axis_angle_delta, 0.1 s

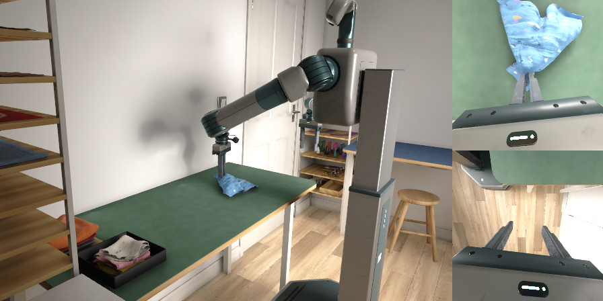R 368 -444 929, 0 1 -100, 99 -13 0, 79. L 610 78 838, -1 0 -100, -22 98 0, 9. Base. Camera -464 1469 1396, 58 -78 -24, -80 -61 2

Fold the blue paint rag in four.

right position: 0.0 0.0 0.0
left position: 2.6 0.1 -2.1; rotation: 0.05 -1.00 0.00 0.5; gripper: 0.5
base: 0.0 0.0 0.0
